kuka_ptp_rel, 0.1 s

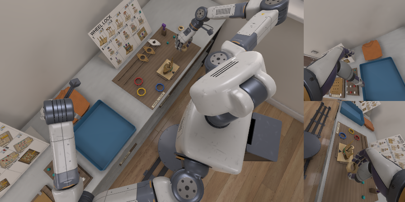R joints 71 119 -102 110 133 -49 -86, 253 -513 990, 0 -1 -100, 64 77 -1, 39, tips 15 17 124, 21 72 126, 4 72 126, -13 66 122, -28 68 110. L joints 87 37 -62 104 60 -98 57, 586 144 1243, 0 0 -100, -100 0 0, 96, tips 15 12 123, 21 -106 124, 4 -106 125, -13 -107 122, -28 -104 102. Torso joints 800. Base. Camera 176 182 1880, 15 -30 -94, -94 -35 -3

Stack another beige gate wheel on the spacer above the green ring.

R: PTP_REL {A1 0.00, A2 -3.85, A3 1.51, A4 -0.79, A5 -1.96, A6 -5.82, A7 -5.52}
R: GRIP(24.8)
L: PTP_REL {A1 0.02, A2 -0.01, A3 0.00, A4 0.05, A5 0.00, A6 -0.04, A7 0.05}
